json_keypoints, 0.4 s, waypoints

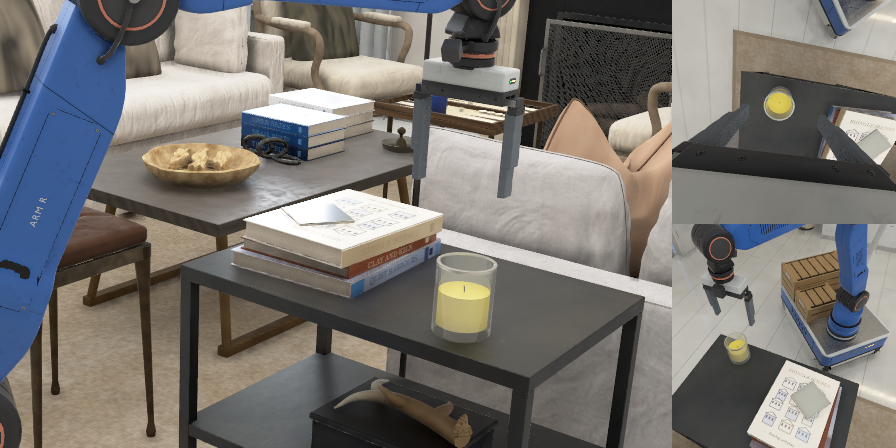R 439 -750 871, 0 0 -100, 69 72 0, 128. Camera -1066 -312 1278, 94 -16 -30, -15 -99 5
{"arm": {"points": [439.2, -750.0, 991.0, 387.5, -803.2, 871.1, 490.1, -696.6, 870.9]}}

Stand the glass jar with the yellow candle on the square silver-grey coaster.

{"arm": {"points": [439.3, -773.0, 948.9, 382.0, -821.5, 829.6, 495.4, -726.4, 828.3]}}
